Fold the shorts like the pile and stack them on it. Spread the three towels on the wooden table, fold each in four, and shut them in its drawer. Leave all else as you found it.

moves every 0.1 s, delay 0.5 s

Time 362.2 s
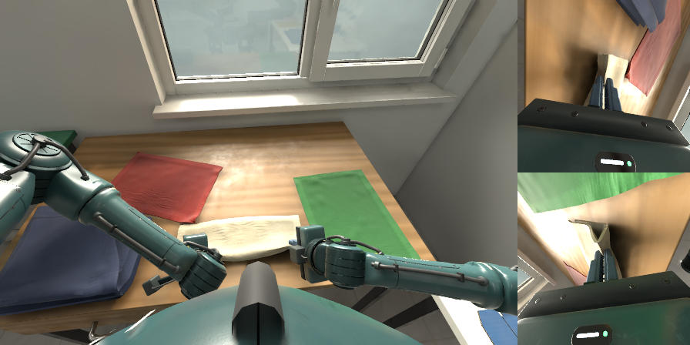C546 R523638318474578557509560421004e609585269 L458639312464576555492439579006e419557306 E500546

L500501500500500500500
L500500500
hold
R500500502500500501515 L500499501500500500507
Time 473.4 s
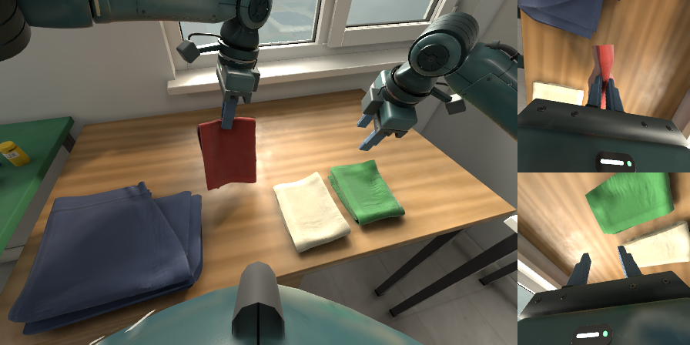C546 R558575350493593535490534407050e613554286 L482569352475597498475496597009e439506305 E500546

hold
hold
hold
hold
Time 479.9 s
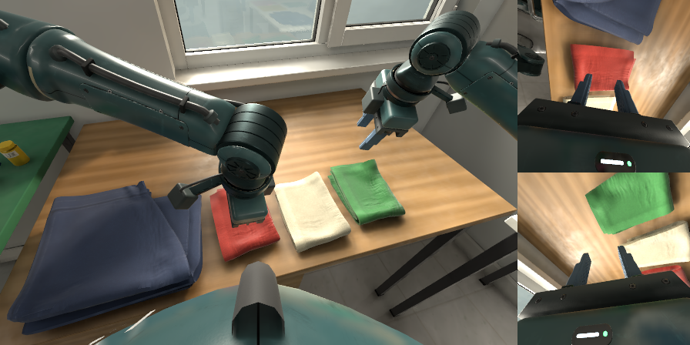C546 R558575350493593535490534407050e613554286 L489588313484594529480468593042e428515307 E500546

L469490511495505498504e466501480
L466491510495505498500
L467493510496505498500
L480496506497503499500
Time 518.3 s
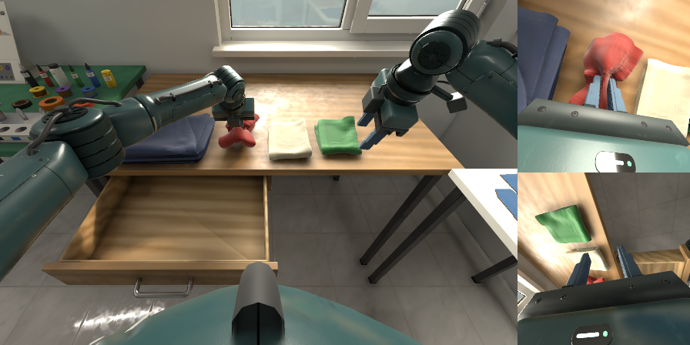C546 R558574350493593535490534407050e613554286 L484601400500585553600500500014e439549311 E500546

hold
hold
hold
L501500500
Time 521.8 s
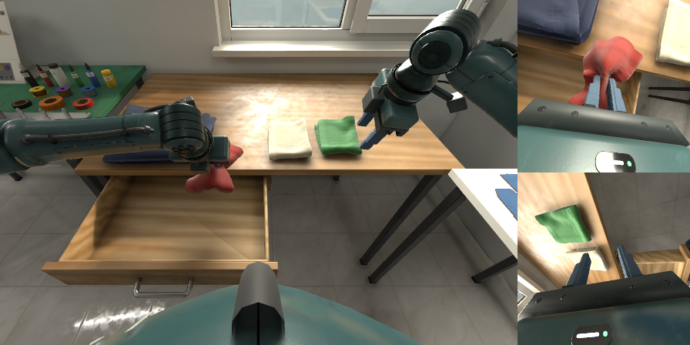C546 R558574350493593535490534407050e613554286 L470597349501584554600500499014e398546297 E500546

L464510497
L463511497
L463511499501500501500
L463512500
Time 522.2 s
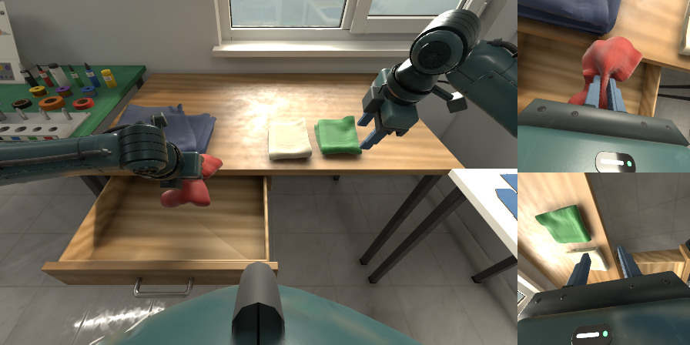C546 R558574350493593535490534407050e613554286 L457601343501584554600499499014e386547287 E500546

L464513500
L466514501
L468516501
L471518501
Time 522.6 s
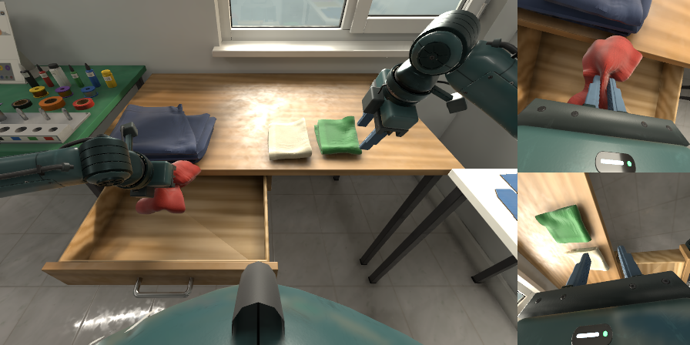C546 R558574350493593535490534407050e613554286 L441606341501584554600499499014e377546274 E500546

L473521502
L475524502
L481520502
L487514501
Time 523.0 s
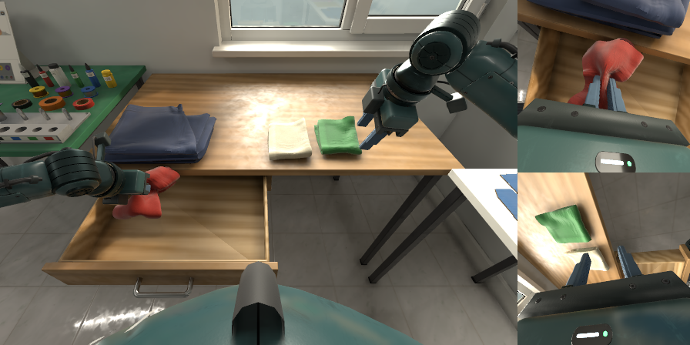C546 R558574350493593535490534407050e613554286 L425612342500584554600500499014e371546263 E500546

L493507500
L498502500
L500500500
hold
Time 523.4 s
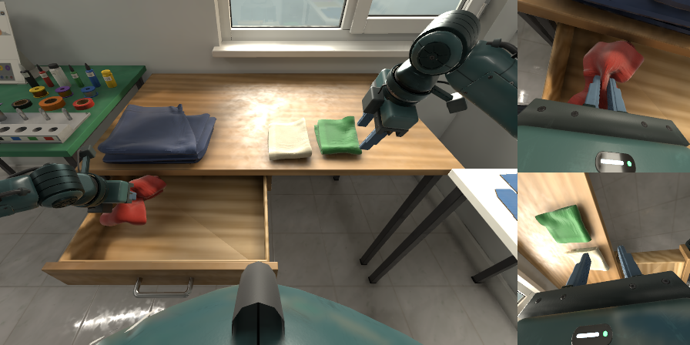C546 R558574350493593535490534407050e613554286 L413621342501584554600500499014e370547258 E500546

hold
hold
hold
hold
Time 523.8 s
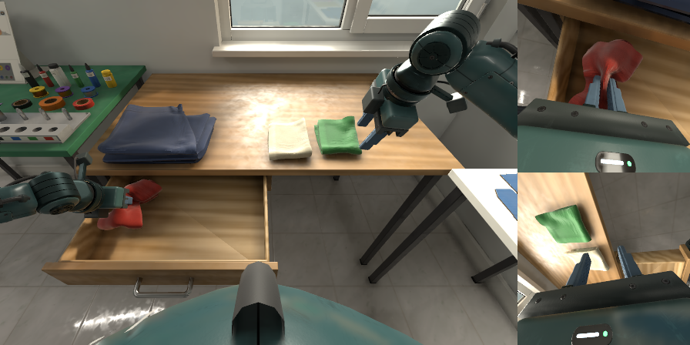C546 R558574350493593535490534407050e613554286 L410625343500584554600500499014e369547257 E500546

hold
hold
hold
hold
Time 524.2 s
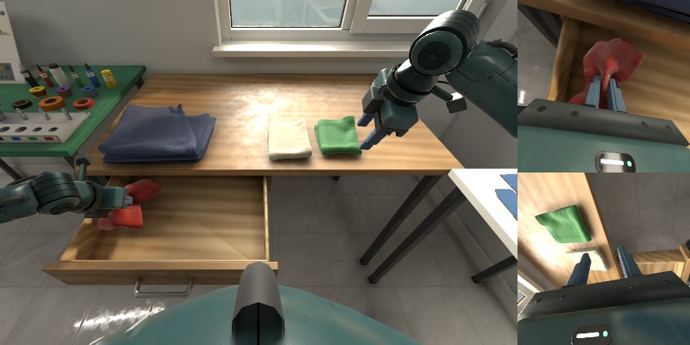C546 R558574350493593535490534407050e613554286 L410625343500584554600500499014e369547257 E500546

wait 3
L500504500
L499509499
L499514499499501500500
L500515498
L500515496
L500514494
L499513492
L499512489
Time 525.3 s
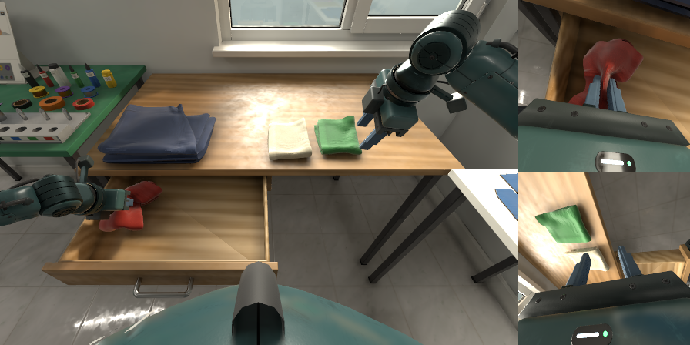C546 R558574350493593535490534407050e613554286 L409628342500584554600500499014e370548258 E500546

L499512489
L500513490
L500511492
L500508494
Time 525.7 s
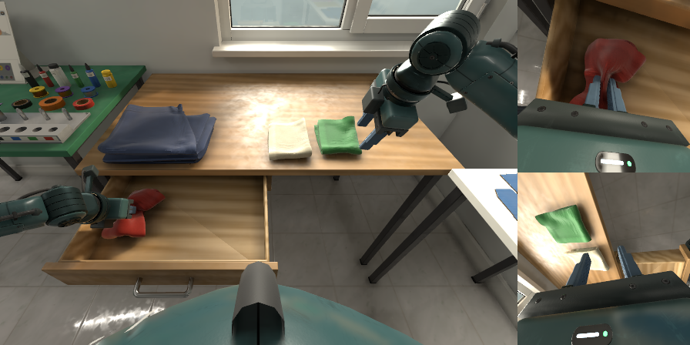C546 R558574350493593535490534407050e613554286 L409634341501584554600500499014e370550259 E500546

hold
hold
L500503499
hold
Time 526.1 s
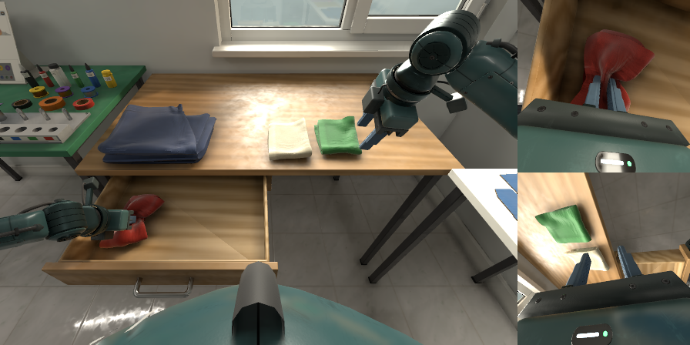C546 R558574350493593535490534407050e613554286 L409639336501584554600500499014e370551257 E500546

hold
L500505498
L500507498499499500500
L500508498
L500500499499500500500
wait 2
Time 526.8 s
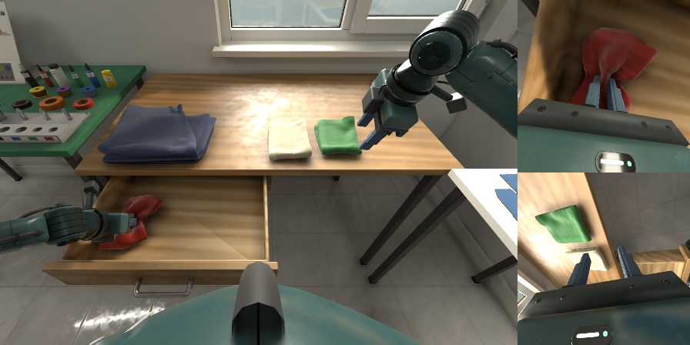C546 R558574350493593535490534407050e613554286 L409640335501584554600500499014e370552257 E500546

hold
hold
hold
L500502498499500500514
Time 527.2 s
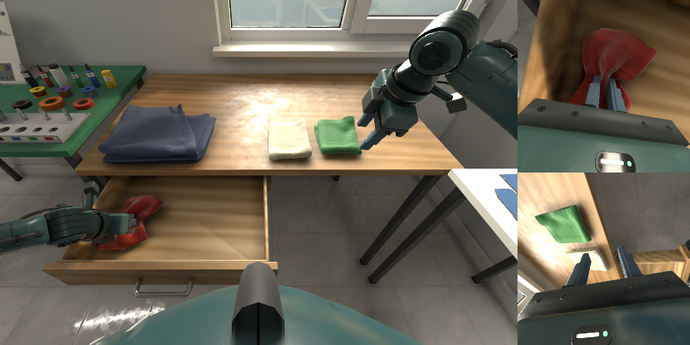C546 R558574350493593535490534407050e613554286 L409640335500584555600500499014e370552257 E500546

L500502498498500500508
hold
L500501500
L500501500500499500509
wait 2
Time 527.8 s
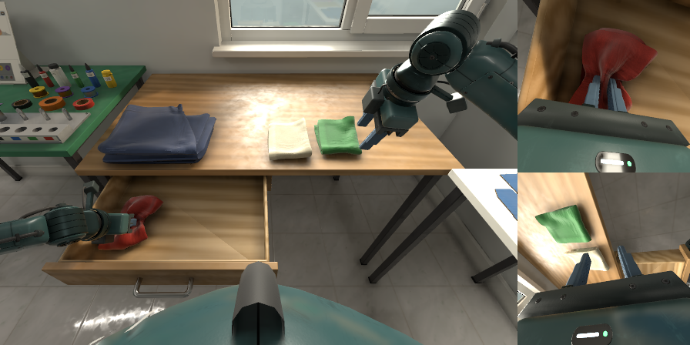C546 R558574350493593535490534407050e613554286 L409640335500584554600500499022e370552257 E500546

hold
L500501500500500500510
hold
hold
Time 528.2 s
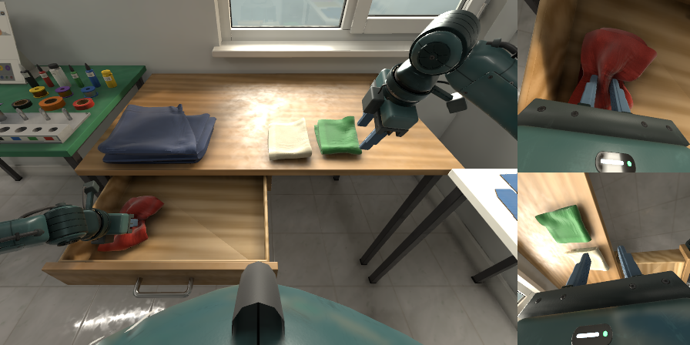C546 R558574350493593535490534407050e613554286 L409640335500584554600500500028e370552257 E500546

hold
L500500500499501500511
hold
L499501500500500500500
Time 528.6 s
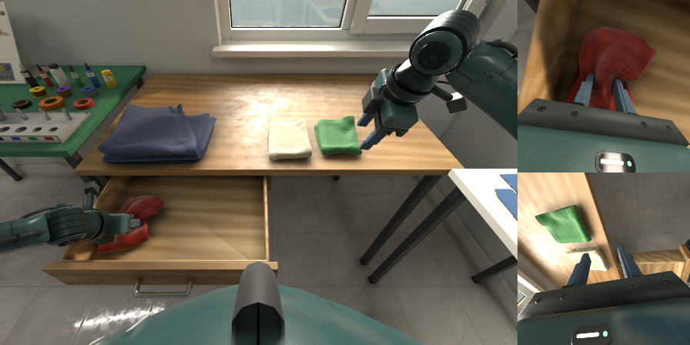C546 R558574350493593535490534407050e613554286 L409641335500584554600500500041e370552257 E500546

hold
hold
L500500500
hold
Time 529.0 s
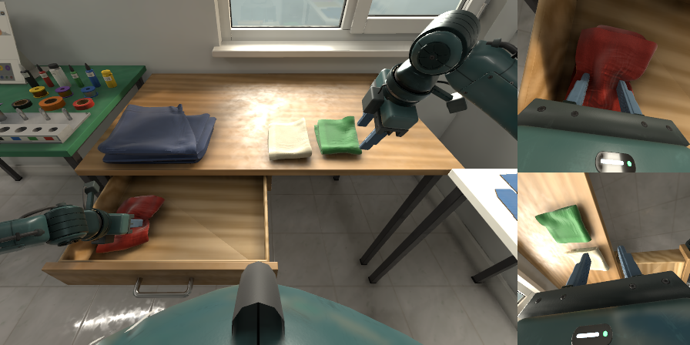C546 R558574350493593535490534407050e613554286 L409641335500585553600500499052e370552257 E500546

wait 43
L500501500500500500510
hold
hold
hold
L500500500500500500510
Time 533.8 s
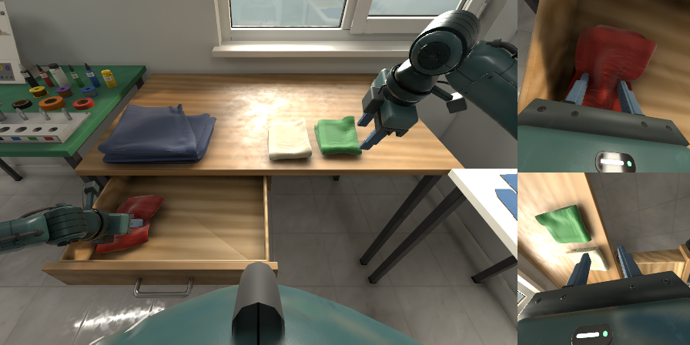C546 R558574350493593535490534407050e613554286 L409641335500585553600500499053e370552257 E500546

hold
hold
hold
L500501501500500500510
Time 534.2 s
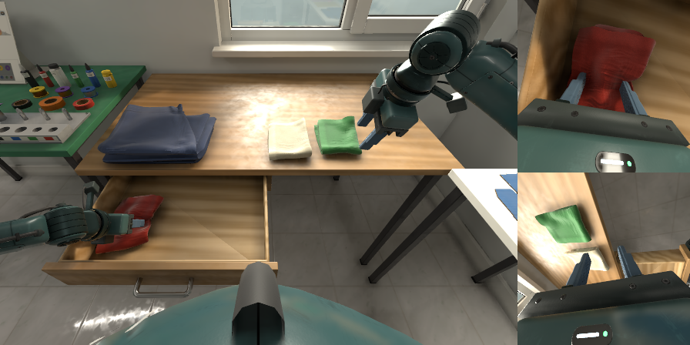C546 R558574350493593535490534407050e613554286 L409641335500585553600500499062e370552257 E500546

hold
hold
hold
hold
hold
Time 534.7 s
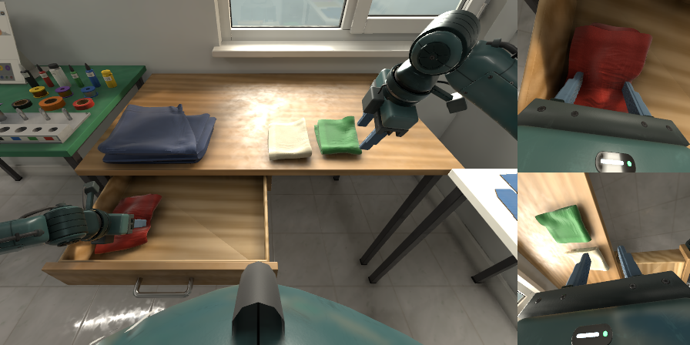C546 R558574350493593535490534407050e613554286 L409641335500585553600500499072e370552257 E500546

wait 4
L499493500
L499484500
L500477501501500500500
L501474502
L502472503
L502472504500500500503
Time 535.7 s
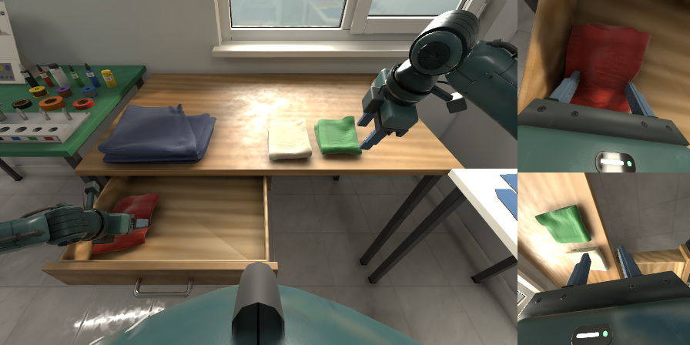C546 R558574350493593535490534407050e613554286 L409640335500585553600500499082e370552257 E500546

L504472504
L505472504
L507473505500500500495
L508474506
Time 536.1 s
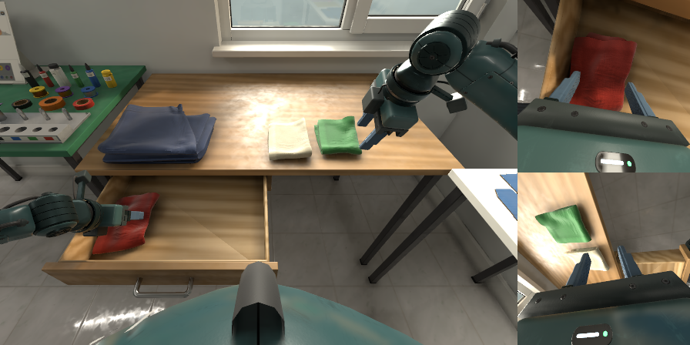C546 R558574350493593535490534407050e613554286 L409630335500584554600500500082e369548254 E500546

L506480505
L504487503
L503493502
hold
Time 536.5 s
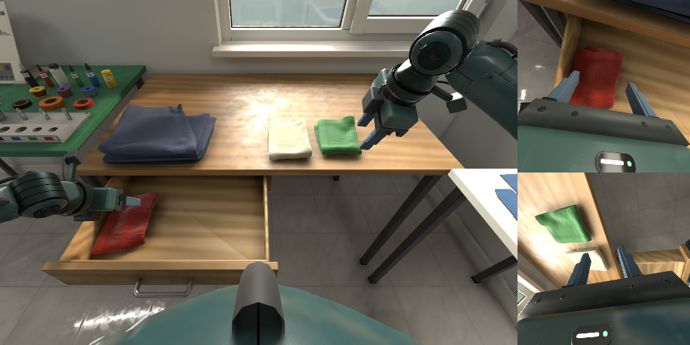C546 R558574350493593535490534407050e613554286 L411617337500584554600500500085e368545252 E500546

hold
hold
R491504497499499504503
R480509494499497508508
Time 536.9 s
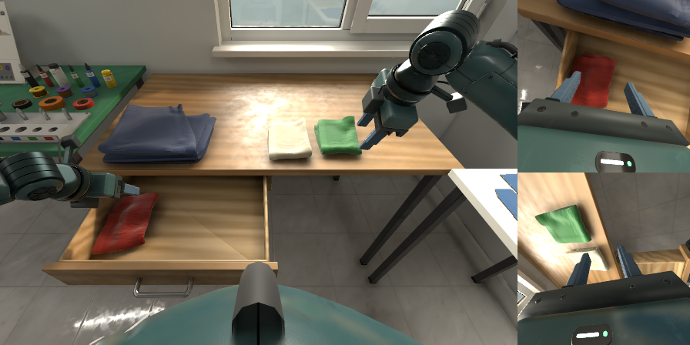C546 R558574350493593535490534407050e613554286 L413610339500584554600500500080e368544252 E500546

R471514492498495511500
R466517490498495514505
R464517489498495515500
R464517490498495515506
R463518490497494515500
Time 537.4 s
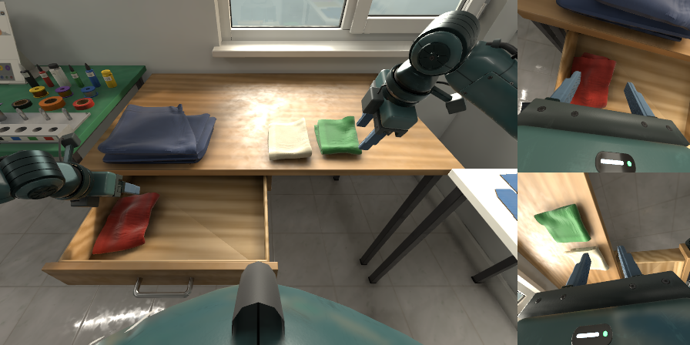C546 R556575350491593534490533406052e613554286 L414609339500584554600500500080e368544253 E500546

R463518491497494515500
R463519492498496513500
R464519492498497510504
R464520492498498507500
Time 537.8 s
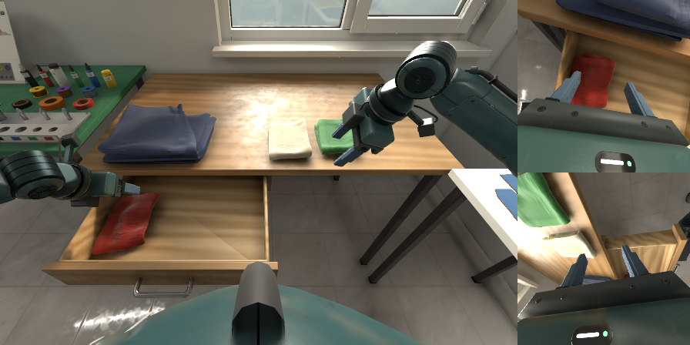C546 R542582346470591530490529405063e612561285 L414610339500584554600500500080e368544253 E500546

R464521492498498506500
R464521492498498507500
R464521493498499507504
R463522493498499506500
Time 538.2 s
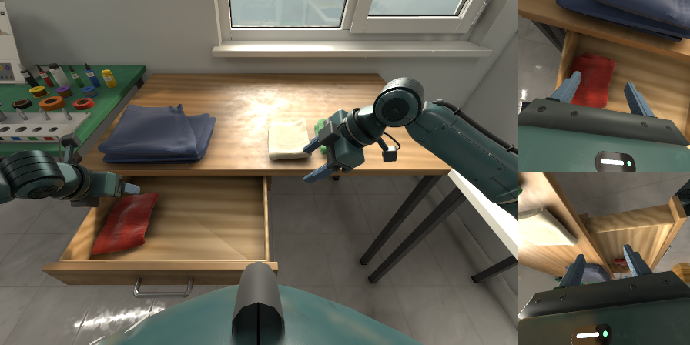C546 R526590342449583524492523403069e608570284 L414610339500584554600500500080e368544253 E500546

R463522494498499506500
R463522494498499506500
R464522494499499506503
R471518496499499505500
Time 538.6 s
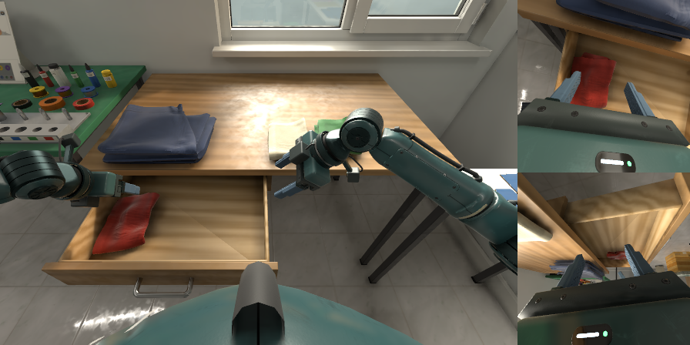C546 R510599339440578519493519402073e601578285 L414610339500584554600500500080e368544253 E500546

R481512498499499503500
R491506498
hold
hold
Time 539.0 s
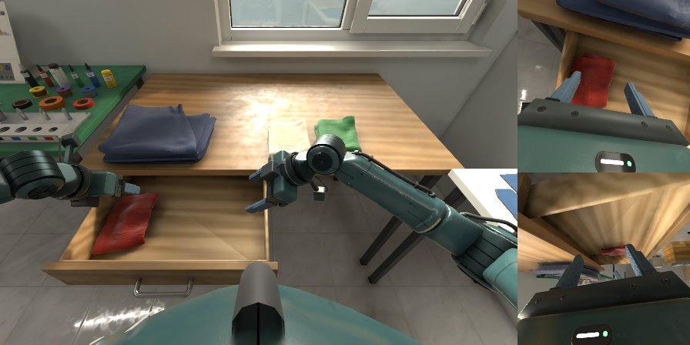C546 R493609336433572516493515401077e591586286 L414610339500584554600500500080e368544253 E500546

hold
L497506501499500500488
L494513503499500500469
L493519504
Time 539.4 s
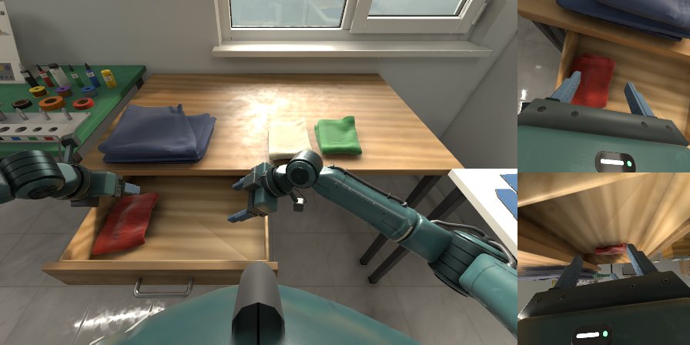C546 R484615335429569514494513401080e584590286 L414610339500584554600500500080e368544253 E500546

L493522504500500500464
L494524504
L496524503500500499476
L498524503
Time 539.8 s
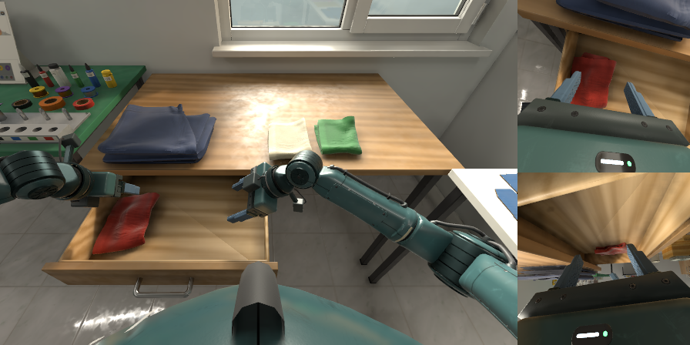C546 R484615335429569514494513401080e584590286 L413611339500584554600500500075e368544253 E500546

L499524503501500500493
L500525503
L500524502e504505510
R499500500 L500519501e504504509
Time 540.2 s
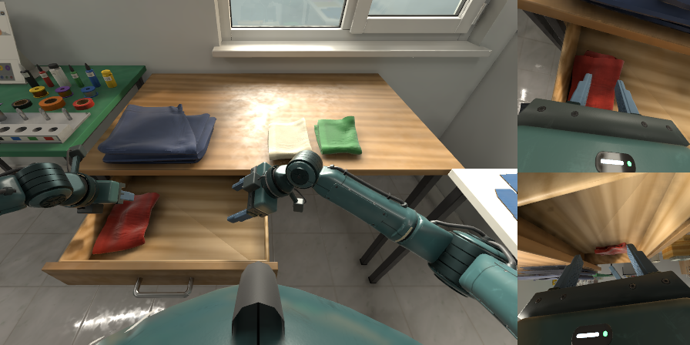C546 R484615335429569514494513401080e584590286 L410620341500585553600500500039e369547255 E500546

L500512501
L500506500
L499502500
hold
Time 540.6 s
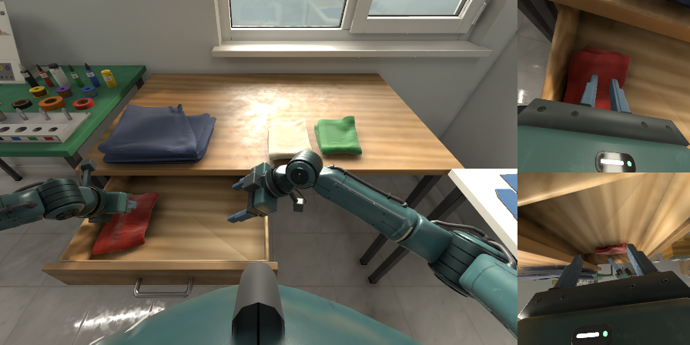C546 R484615335429569514494513401080e584590286 L410631342501584554600499499023e370550258 E500546

L500500500
hold
hold
L500501501
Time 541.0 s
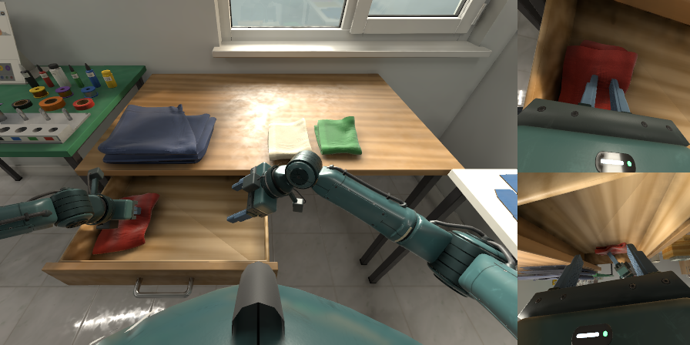C546 R484615335429569514494513401080e584590286 L410637343501584554600499499023e371552261 E500546

L500503502
L500503502
L501502501
L501502501
L500503502
L500503502
L500503502
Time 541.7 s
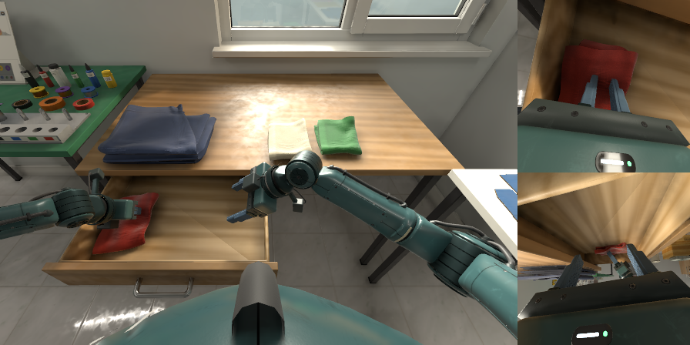C546 R484615335429569514494513401080e584590286 L410638343501584554600500499023e372552261 E500546

hold
L500502501500500500508
L500502501
L500502501
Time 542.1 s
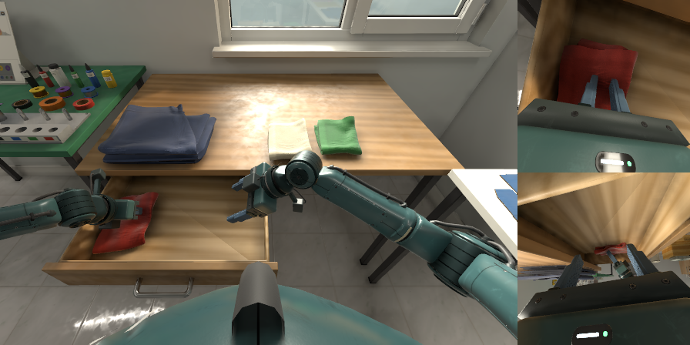C546 R484615335429569514494513401080e584590286 L410639344501584554600500499023e372553262 E500546

L500502501
L500503502
hold
hold
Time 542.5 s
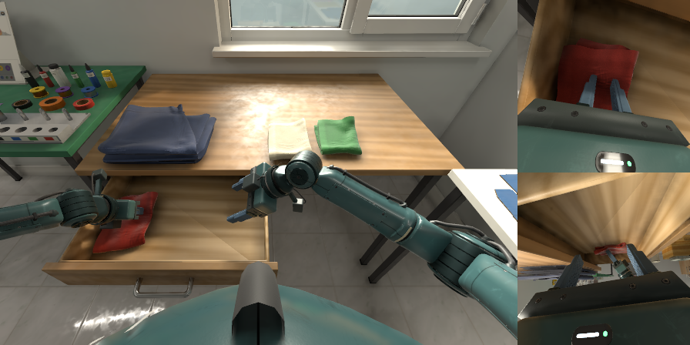C546 R484615335429569514494513401080e584590286 L410640344501584554600500499030e372554263 E500546

hold
L500502501
hold
L500502501
